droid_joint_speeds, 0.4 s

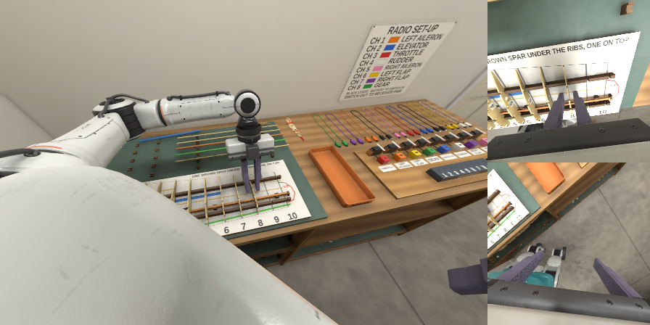R joints 131 60 -97 129 -56 99 -109, 297 -225 269, 0 0 -100, 0 -100 0, 128. L joints 66 51 -70 105 95 -92 98, 387 183 56, -23 -25 -94, 72 -69 0, 22. Torso joints 396. Base. Head 34 49. Camera 135 44 502, 55 37 -75, 56 -83 0

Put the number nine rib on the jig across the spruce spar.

[0.00, 0.00, 0.00, 0.00, 0.00, 0.00, 0.00, 0.00, 0.10, 0.03, 0.07, 0.05, 0.11, -0.13, 0.04, 0.82, 0.000, 0.000, 0.000, 0.000, 0.00, 0.00]
